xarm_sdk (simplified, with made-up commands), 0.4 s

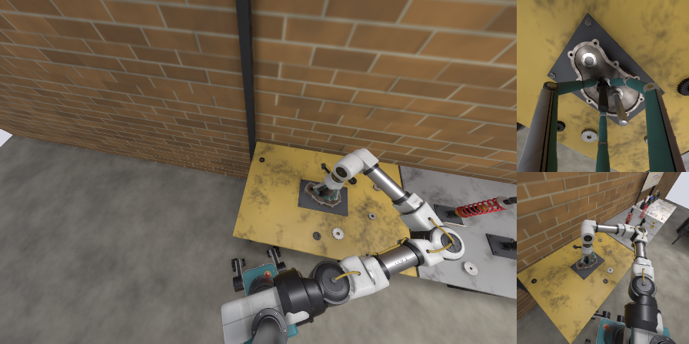R 408 -433 58, 0 0 -100, -28 -96 0, 31, tips 0 -22 199, 19 11 200, -19 11 199. Base. Camera 203 -27 925, 43 -11 -90, -27 -96 -1
arm.set_servo_cartesian([407.9, -432.5, 57.8, 179.8, 0.0, -16.1])
arm.set_gripper_position(152)
arm.move_thumb(0.0, -21.9, 199.1)
arm.move_index(18.9, 11.2, 199.5)
arm.move_middle(-19.1, 11.3, 199.4)
base.move(0.0, 0.0, 0.0)

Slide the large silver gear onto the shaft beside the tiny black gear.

arm.set_servo_cartesian([406.1, -433.0, 108.1, 179.8, 0.0, -16.1])
arm.set_gripper_position(330)
arm.move_thumb(0.0, -41.2, 199.2)
arm.move_index(35.6, 20.9, 199.6)
arm.move_middle(-35.7, 21.0, 199.4)
base.move(-0.1, -0.1, 0.0)
